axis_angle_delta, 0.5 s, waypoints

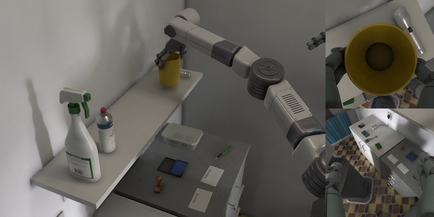R 430 -71 256, -10 80 -60, 99 12 0, 126, tips 0 -75 146, 12 74 147, -12 74 147. L 803 389 128, 45 13 -89, 28 -96 0, 86, tips 0 54 145, 12 -49 146, -12 -49 146. Camera -444 863 753, 79 -28 -54, -34 -94 -1

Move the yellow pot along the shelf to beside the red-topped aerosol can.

right position: 0.0 0.0 0.0
left position: -13.4 14.5 0.5; rotation: 0.02 -0.02 1.00 11.8; gripper: 7.1; thumb: 0.0 -1.5 0.0; index: 0.0 1.2 0.0; middle: 0.0 1.3 0.0
